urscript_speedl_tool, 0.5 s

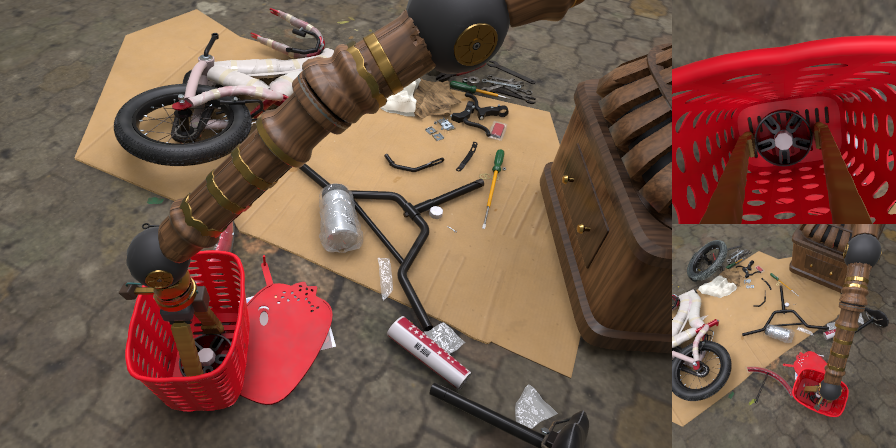R -238 1002 552, 8 100 0, -1 0 100, 120. Camera 1033, 1 74 67, 100 -1 0

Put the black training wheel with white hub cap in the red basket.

speedl(in_tool([-0.001, 0.005, -0.016, 0.23, 0.00, 0.00]), a=5)
rq_move(36)
